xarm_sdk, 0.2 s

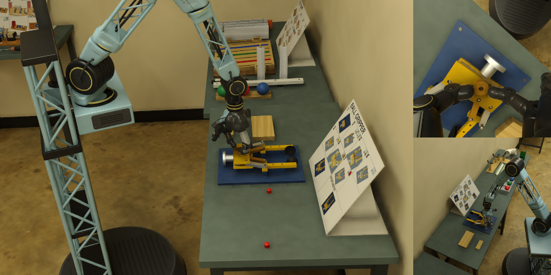R 526 -233 79, 0 0 -100, -23 97 0, 23, tips 0 -26 158, 30 115 165, 0 20 159, -30 115 165. Camera -23 -1739 1113, 24 82 -52, 95 -32 -7
arm.set_servo_cartesian([526.4, -233.0, 78.8, 180.0, 0.1, -166.7])
arm.set_gripper_position(126)
arm.move_thumb(0.0, -26.0, 157.9)
arm.move_index(30.3, 115.1, 165.1)
arm.move_middle(0.0, 20.0, 159.4)
arm.move_ring(-30.3, 115.2, 165.0)

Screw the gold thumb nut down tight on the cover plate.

arm.set_servo_cartesian([526.3, -232.7, 77.7, 180.0, 0.1, -196.3])
arm.set_gripper_position(44)
arm.move_thumb(0.0, -23.0, 156.9)
arm.move_index(30.3, 114.5, 165.5)
arm.move_middle(0.0, 16.2, 158.2)
arm.move_ring(-30.3, 113.7, 166.0)
